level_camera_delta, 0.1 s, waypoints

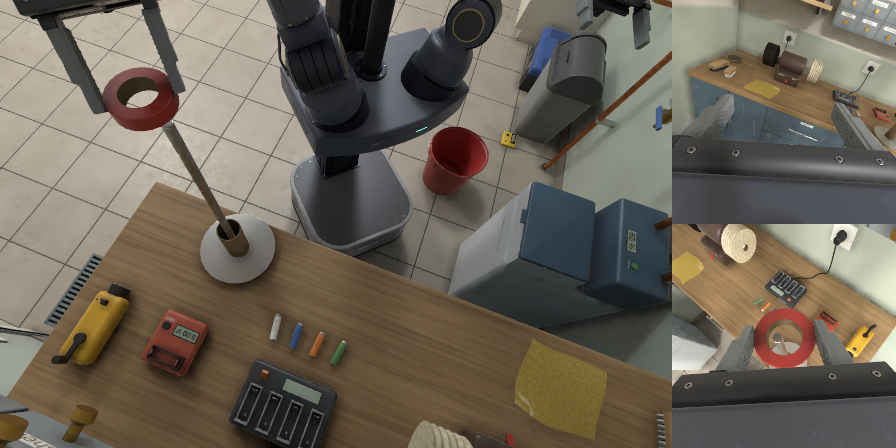R -180 281 259, 27 71 -65, -92 0 -40, 65. L 525 414 568, -14 15 -98, -98 -18 12, 110. Camera 1625, 6 92 39, 100 -6 0

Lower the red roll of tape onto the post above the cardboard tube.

R513502496499499500495 L500500501
